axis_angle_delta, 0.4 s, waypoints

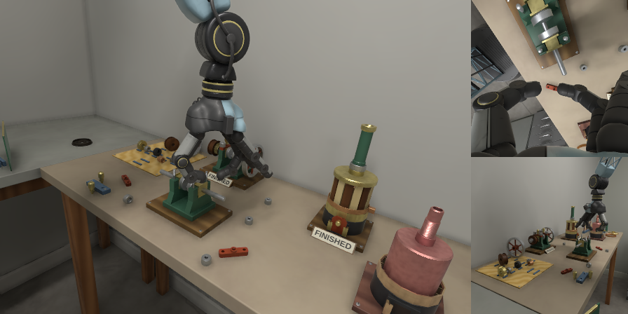R 529 -228 997, 0 1 -100, 78 -62 -1, 25, tips 0 -26 158, 30 123 159, 0 23 160, -30 125 157. Base. Camera 68 -464 1253, 87 35 -36, 40 -91 9

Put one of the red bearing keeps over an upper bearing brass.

position: -1.9 -4.0 -1.5; rotation: 0.00 0.01 -1.00 45.0; gripper: 2.5; thumb: 0.0 0.0 0.0; index: 0.0 0.2 -0.2; middle: 0.0 0.0 0.0; ring: 0.0 0.0 0.0
base: 0.0 0.0 0.0
